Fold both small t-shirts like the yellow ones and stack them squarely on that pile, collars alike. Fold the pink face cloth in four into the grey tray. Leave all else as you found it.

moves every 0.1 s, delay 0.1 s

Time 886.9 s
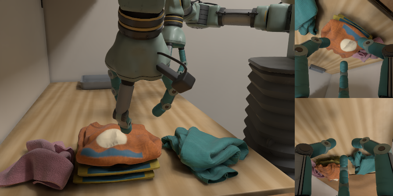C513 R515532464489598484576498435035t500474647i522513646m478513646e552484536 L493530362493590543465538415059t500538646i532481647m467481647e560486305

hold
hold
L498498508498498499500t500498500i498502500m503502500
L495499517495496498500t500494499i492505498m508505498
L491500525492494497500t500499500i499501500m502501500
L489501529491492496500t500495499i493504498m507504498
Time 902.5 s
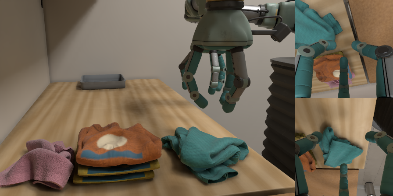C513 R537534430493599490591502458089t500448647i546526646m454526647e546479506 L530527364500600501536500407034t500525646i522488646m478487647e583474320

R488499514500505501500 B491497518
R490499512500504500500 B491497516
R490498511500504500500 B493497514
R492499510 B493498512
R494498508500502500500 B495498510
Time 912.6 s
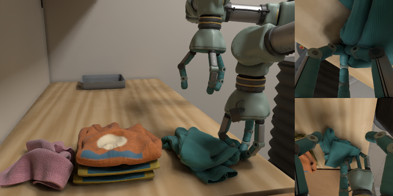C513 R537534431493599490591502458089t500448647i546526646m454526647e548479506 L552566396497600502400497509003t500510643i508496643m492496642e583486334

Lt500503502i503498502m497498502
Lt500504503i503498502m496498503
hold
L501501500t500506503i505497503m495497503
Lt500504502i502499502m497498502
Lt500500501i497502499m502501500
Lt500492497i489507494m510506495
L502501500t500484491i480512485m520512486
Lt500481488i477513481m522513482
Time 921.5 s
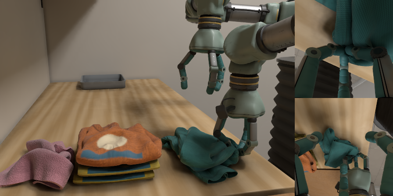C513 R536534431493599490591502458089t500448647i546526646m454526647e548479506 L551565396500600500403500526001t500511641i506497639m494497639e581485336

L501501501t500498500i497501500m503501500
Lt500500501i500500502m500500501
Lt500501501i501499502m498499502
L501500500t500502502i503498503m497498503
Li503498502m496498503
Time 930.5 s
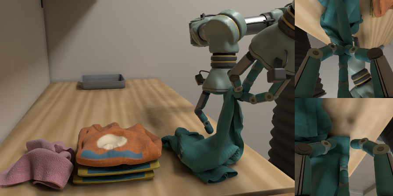C513 R543557407500600491600500495031t500475646i520511646m480511645e548500483 L545527381471579553405480477000t500509644i506497642m494495643e616487305

R500511496501497500500t500499501i502501501m498501501 L501499501503500500500
R499510497501497500500
R500510498501498499500 L501498501502500501500
R500508498501498499500 L501498501502501501500
R500505499
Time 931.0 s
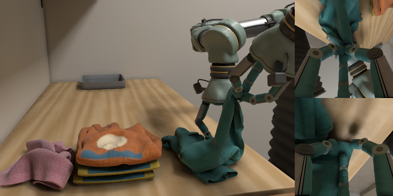C513 R543562406501600492600499499031t500476647i520511646m480511646e549503481 L545527381471578556405481477000t500509644i506497642m494495643e617488304

hold
R501500501
hold
hold
R501499500501500500500
R501499499
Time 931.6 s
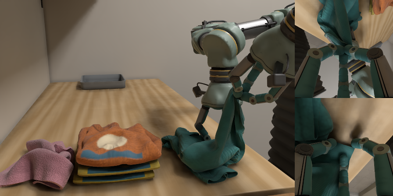C513 R543564405501600493600499500033t500475647i521512647m479512646e549504480 L545527381471577557405481477000t500509644i506497642m494495643e617488304

R501500498502500501500
R501500498
hold
hold
hold
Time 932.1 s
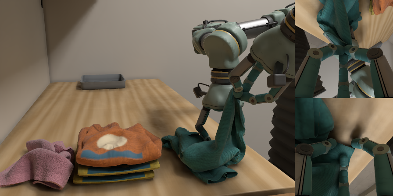C513 R543564404501600495600499500033t500475647i521512647m479512646e549503478 L545527381471577557405481477000t500509644i506497642m494495643e617488304

hold
R501500500
hold
R501502500
R500502501
R500502501
R501502501t500501500
Rt500508497i490494496m509495496
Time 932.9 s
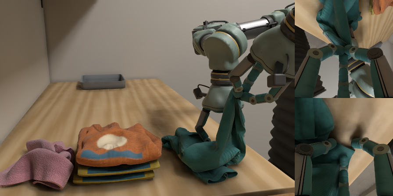C513 R543565404501600495600499500033t500475647i521512646m479512646e549504477 L545527381471577557405481477000t500509644i506497642m494495643e617488304

Rt500516494i481489491m519490491
Rt500520491i476486486m524486486
Rt500513494i485491491m516491491
Rt500503500i495498499m505498499
R501499502t500500501i499500501m501500501
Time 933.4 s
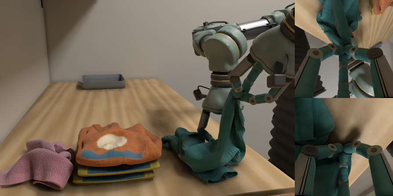C513 R543566404501600495600499500003t500489642i508503640m492504640e549505477 L545527381471577557405481477000t500509644i506497642m494495643e617488304

R500500502t500498502i501502502m499501502
R500501501i502502502m498502502
Rt500497502i503503503m497502503
R501501501m497502503
Rt500496503i503502502m496502503
hold
Rt500496502i504502502m496503502
R501501501t500494502i505503502m494504502
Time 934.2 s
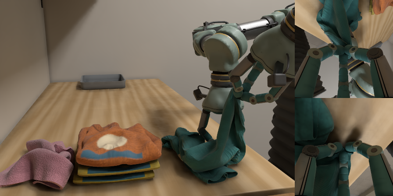C513 R543566404501600495600499500008t500488644i511506644m490505644e549505477 L545527381471577557405481477000t500509644i506497642m494495643e617488304

Rt500492502i506504502m493505502
Ri507504503m493504503
Rt500493503i507504503m494504503
Rt500496502i504503502m496502502
Rt500505498i494497497m506496497
R501501502t500513494i483491491m516491491
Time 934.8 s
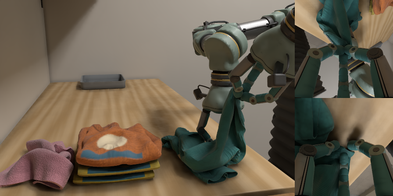C513 R543566404501600495600499500019t500482646i515508645m485509646e549504477 L545527381471577557405481477000t500509644i506497642m494495643e617488304

Rt500518491i477487486m522487486
Rt500517491i480488485m520488486
R501499501t500517490i479488484m522488484
R501500501i479489484
Rt500516491i480489485m521489485
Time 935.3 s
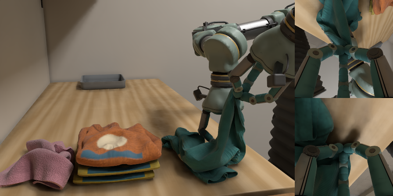C513 R543566404501600495600499500001t500490643i506503642m492504642e549505477 L545527381471577557405481477000t500509644i506497642m494495643e617488304

R501501501t500515492i481490486m520489486
Rt500514492m519490487
Rt500513493i483490488m518490488
Rt500511494i484491490m517491490
Rt500514492i482490487m519490487
Rt500517489i478488482m523488482
R500501501t500518488i477487481m524487481
hold
Rt500518489
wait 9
R501497504499500501500
R500493508498501501500 L501497500499499500500
R499488512497501501500 L501496499
R499485513496501501500 L501494499
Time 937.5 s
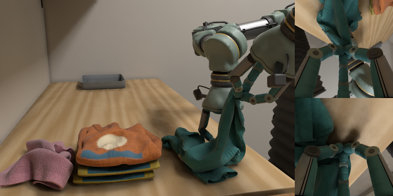C513 R543566405500600494600500500001t500491643i506503642m492504643e549505479 L545527381471577557405481477000t500509644i506497642m494495643e617488304

R499484513496501502500 L501494500499499500500
R500483513496501502500 L501493500498499500500
R499482513496501502500 L501493499
R499481514496500501500 L501492499498499500500
R499479515496500502500 L501491499
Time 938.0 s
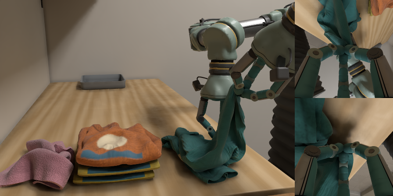C513 R542560410497599489600502498001t500491643i506503642m492504642e548502487 L545525380470578555405480476000t500509644i506497642m494495643e617487304

R499478516495501502500 L501490499499498500500e499491501
R499475516495501502500 L501489499498498500500e500491500
R499474516494501502500 L502488499
R499472517494501502500 L502487500498499500500
R499470517494501503500 L502486501498499500500
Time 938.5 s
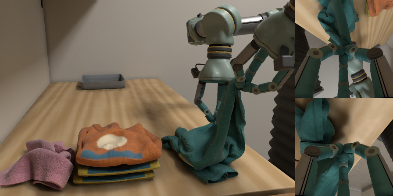C513 R541551416494598482600505497001t500491643i506503642m492504642e547497497 L545522379469579553406480474000t500509644i506497642m494495643e618484304

R500467516494502503500 L501484501498498501500
R501466516494502503500 L502483501498498501500
R501464516494502504500 L502482501497497502500
R501463516494502504500 L502481501497497502500
R501462515494503505500 L503479502497496503500
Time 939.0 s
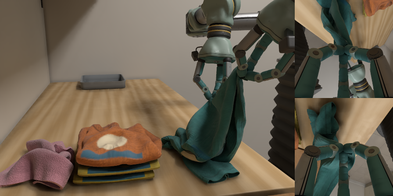C513 R541536423488596473599510493001t500491643i506503642m492504642e548489509 L546515379466580549407477472000t500509644i506497642m494495643e618479304

R501461515494503505500 L503477502497496503500
R501460514494503505500 L504476502497495503500
R501459514494503505500 L504475502497496503500
R501459513494503505500e506482519 L504475502498496503500
R501459512494503505500e506482516 L504474502498496503500
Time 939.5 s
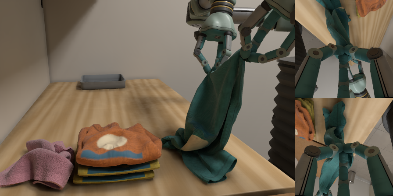C513 R541521428481592466598516488001t500491643i506503642m492504642e550481516 L546507379460581544409473468000t500509644i506497642m494495643e618475305

R501460512494503505500e506485516 L505474502498496503500
R501461511495503504500 L505473502497496502500
R501462510495503504500 L505474502497497502500
R502463509495503504500 L505475503498497502500
R502464508495502504500 L504476502498497502500
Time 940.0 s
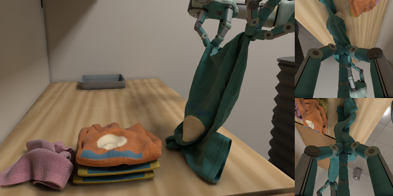C513 R541505432473587460596522483001t500491643i506503642m492503642e553473523 L548496379455580539412468464000t500509644i506497642m494495643e619469306

R501466508496502504500 L504476502498497502500
R501468507496502503500 L504478502498497502500
R501469506496502503500 L504478502498497502500
R501471506496502503500 L505479502499498502500
R502472505497502503500 L504479502499498502500
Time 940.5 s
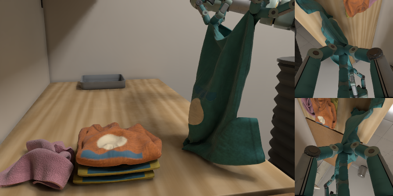C513 R541491435467583455594526478001t500491643i506503642m492503642e556465527 L549487380451580535415465461000t500509644i506497642m494495643e619464307

R501473505497502503500 L504480502499498502500
R501474504497501503500 L504481502498498502500
R501482503498501502500 L503487502
R501490502
hold
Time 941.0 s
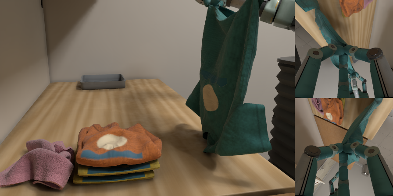C513 R541480436463580453593528475001t500491643i506503642m492503642e558460529 L550480380448579532417462460000t500509644i506497642m494496643e619459309

hold
hold
hold
hold
hold
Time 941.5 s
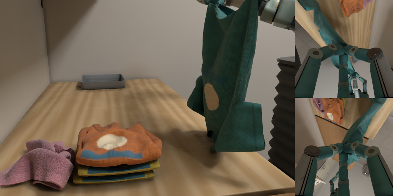C513 R541480436462580453592529474001t500491643i506503642m492503642e559459529 L550479380448579532417462460000t500509644i506497642m494496643e619459309

hold
hold
hold
hold
hold
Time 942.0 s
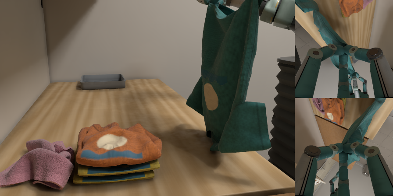C513 R541480436462580453592529474001t500491643i506503642m492503642e559459529 L550479380448579532417462460000t500509644i506497642m494496643e619459309

hold
hold
hold
hold
hold
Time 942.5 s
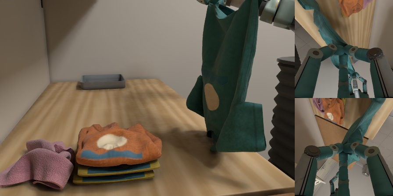C513 R541480436462580453592529474001t500491643i506503642m492503642e559459529 L550479380448579532417462460000t500509644i506497642m494496643e619459309

hold
hold
R501498502 L501498501
R500496505 L501496503
R499494510 L500494507
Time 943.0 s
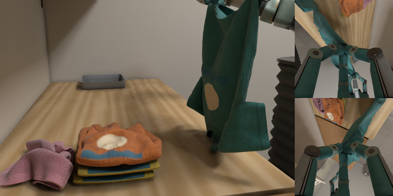C513 R541480436462580453592529474001t500491643i506503642m492503642e559459529 L550479380448579532417462460000t500509644i506497642m494496643e619459309

R498491516 L499491511
R498490520 L499489514
R497488523 L499488515500499500500
R497487525 L499487516e490486512
R497487524 L498488516499499500500
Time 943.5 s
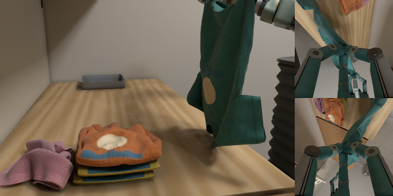C513 R539477442462580453592529474001t500491643i506503642m492503642e561459534 L550476384448579532417462459000t500509644i506497642m494496643e616456311

R497488523501500501500 L498488515
R497489520 L499489513
R498491516t500519488 L499491510
R499494510 L500494506
hold
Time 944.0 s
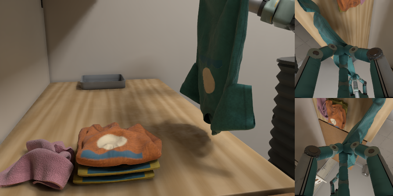C513 R538472451462580453592529475001t500491643i506503642m492503643e565459540 L549472390448580530417462459000t500509644i506497642m494496643e613451316

hold
hold
hold
hold
hold
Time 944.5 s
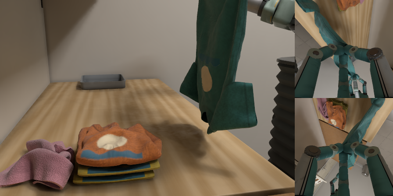C513 R538472453462580453592529475001t500491643i506503642m492504643e565459541 L549472390448580531417462459000t500509644i506497642m494496643e612451316

hold
hold
hold
B499496500
B496488500
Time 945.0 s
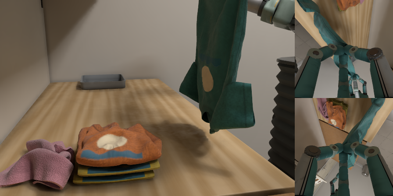C513 R538472453462580453592529475001t500491643i506503642m492504643e565459541 L549472390448580531417462459000t500509644i506497642m494496643e612451316

B492477500
R502498505 B488466499
B484456499
B481447499
B479441499
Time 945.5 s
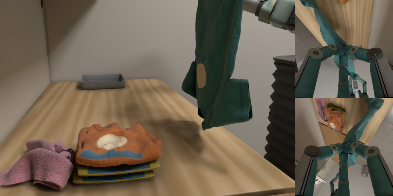C513 R540472466462580454592530474001t500491643i506503642m492504643e568459555 L551472404448580531417462459000t500509644i506497642m494496643e614450330

B478437499
L500499500500500499500 B477435499
B477434499
B477436499
R501499501 B478439499
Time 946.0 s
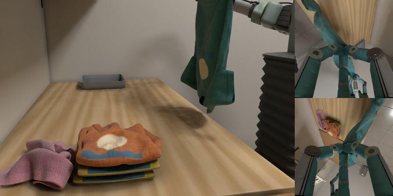C513 R546472500461580454592530474001t500491643i506503642m492504643e574458588 L556472438449580531417462460000t500509644i506497642m494496643e619450364

B480445499
B483452499
B487462500
B491472500
B494483500
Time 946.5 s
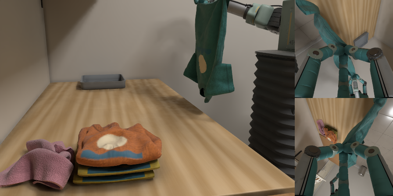C513 R551472530461579453592529474001t500491643i506503642m492504643e579459617 L561471468449580531417462460000t500509644i506497642m494496643e624450392

hold
hold
hold
L502499500
hold
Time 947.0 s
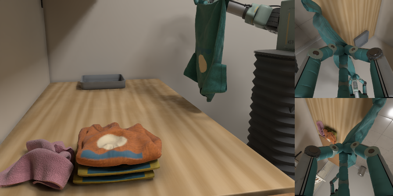C513 R551472533461580454592530474001t500491643i506503642m492504643e579458621 L561472471449580531417462460000t500509644i506497642m494496643e624451397

hold
hold
hold
hold
hold
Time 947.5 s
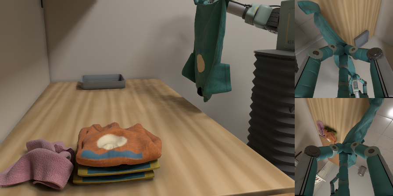C513 R551472533461580454592529474001t500491643i506503642m492504643e580459621 L562472471449580531417462460000t500509644i506497642m494496643e624450397

hold
hold
hold
hold
hold
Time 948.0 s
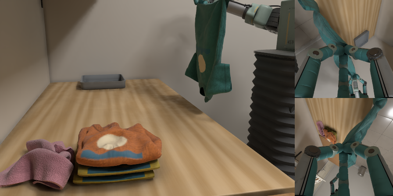C513 R551472533461580454592529474001t500491643i506503642m492504643e580459621 L562472471449580531417462460000t500509644i506497642m494496643e624450397

hold
hold
hold
hold
hold
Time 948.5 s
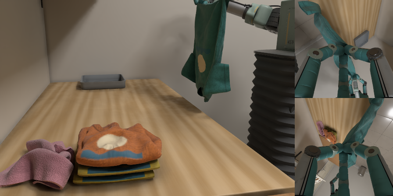C513 R551472533461580454592529474001t500491643i506503642m492504643e580459621 L562472471449580531417462460000t500509644i506497642m494496643e624450397

hold
hold
hold
hold
R503505501 L503505501
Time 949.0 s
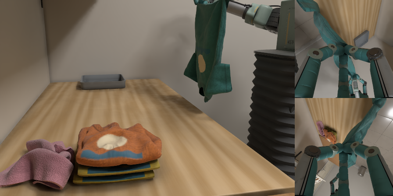C513 R551472533461580454592529474001t500491643i506503642m492504643e580459621 L562472471449580531417462460000t500509644i506497642m494496643e624450397

R505512502501500499500 L505512501500500499500
R506518502501500498500 L507517501499500498500
R506519502 L507519501
R506520502501499498500 L507519500499500498500
R505519502502499498500 L506520500500500497500
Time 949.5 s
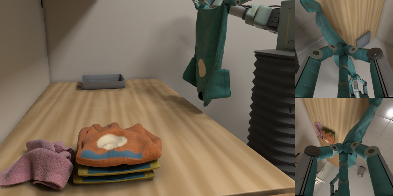C513 R553477534463581454592528474001t500491643i506503642m492504643e579461622 L563476471450581530416463460000t500509644i506497642m494496643e624452396

R505521502502499498500 L506520500500501497500
R505521502502500498500 L506522501500501497500
R505522502501500497500 L506523501
R505523501501500497500 L505523501499500498500
R504524501501500497500 L504524500499500497500
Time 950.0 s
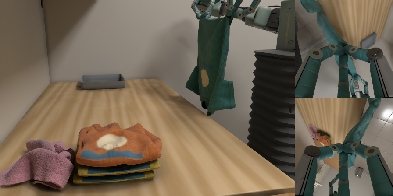C513 R554486534465583456593526476001t500491643i506503642m492504643e579466624 L565486471453583531414466461000t500509644i506497642m494496643e624457394

R504525501502499498500 L504525500499500497500
R503526502502499498500 L504526500499500497500
R503527501502499497500 L504527501499500497500
R503528501502500497500 L503528501499500496500
R502528501502500497500 L503529501499501496500
